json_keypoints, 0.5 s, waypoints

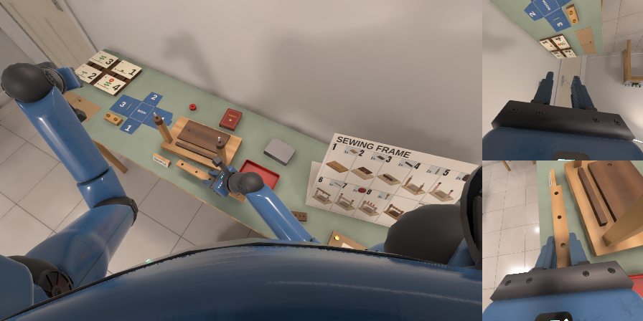R 423 70 65, 44 60 -67, 81 -59 0, 27. L 630 416 368, 72 26 -64, -34 94 0, 36. Base. Camera 93 -8 828, 45 -5 -89, -12 -99 0
{"right": {"points": [370.8, -1.9, 145.1, 403.9, 84.2, 64.8, 442.2, 56.2, 64.6]}, "left": {"points": [543.5, 384.9, 444.9, 620.6, 442.0, 367.5, 639.4, 389.1, 367.6]}, "base": [0.0, 0.0, 0.000]}

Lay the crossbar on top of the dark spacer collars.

{"right": {"points": [443.3, 33.5, 285.0, 476.3, 118.1, 204.4, 507.0, 98.1, 204.3]}, "left": {"points": [543.5, 385.0, 444.9, 620.6, 442.1, 367.4, 639.4, 389.1, 367.6]}}
